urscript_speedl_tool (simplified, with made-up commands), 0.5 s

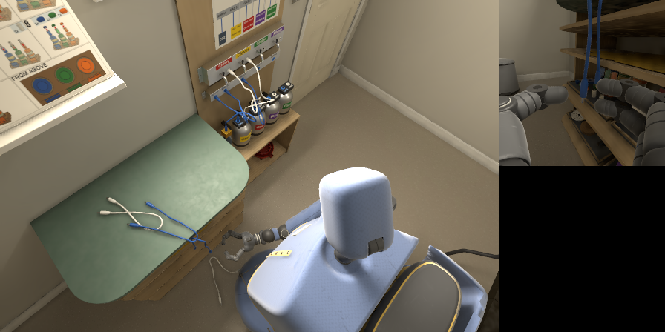R -73 1410 253, -96 1 -26, -26 0 96, 36, tips 0 -30 159, 15 29 160, -15 29 160. Base. Camera 1950, 4 88 48, 100 -5 0

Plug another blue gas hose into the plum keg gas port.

speedl(in_tool([-0.019, 0.000, 0.060, 0.00, 0.00, 0.00]), a=5)
rq_move(195)
set_thumb([0.000, 0.000, 0.000])
set_index([0.000, 0.000, 0.000])
set_middle([0.000, 0.000, 0.000])
set_base([0.000, 0.000, 0.000])
